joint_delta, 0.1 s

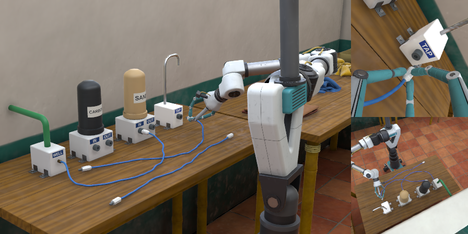R joints 108 89 -111 122 -140 54 -54, 589 -446 57, 75 -20 -63, 9 -92 39, 13, tips 0 -13 198, 9 5 197, -13 8 198. Torso joints 290. Camera -509 1387 758, 51 -80 -31, -84 -54 0

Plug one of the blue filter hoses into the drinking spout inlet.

R493528501496527429420487t500514495i490494496m515485493
